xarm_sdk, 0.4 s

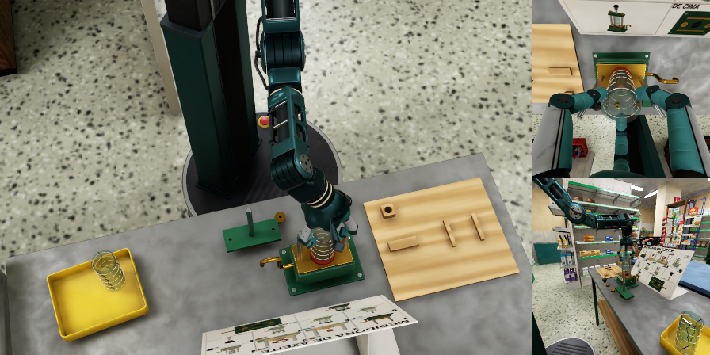R 373 -409 194, 0 0 -100, -99 -15 0, 47, tips 0 -32 152, 28 16 152, -28 16 152. Base. Camera 599 -1050 1668, -23 42 -88, 90 42 -4
arm.set_servo_cartesian([373.0, -408.7, 194.2, 179.8, 0.1, -81.6])
arm.set_gripper_position(272)
arm.move_thumb(0.0, -32.0, 151.9)
arm.move_index(27.5, 15.9, 151.8)
arm.move_middle(-27.8, 16.0, 151.8)
base.move(0.0, 0.0, 0.0)

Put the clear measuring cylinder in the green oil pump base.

arm.set_servo_cartesian([372.9, -407.6, 186.3, 179.8, 0.1, -81.6])
arm.set_gripper_position(188)
arm.move_thumb(0.0, -19.7, 147.8)
arm.move_index(13.5, 5.9, 145.8)
arm.move_middle(-13.7, 6.0, 145.8)
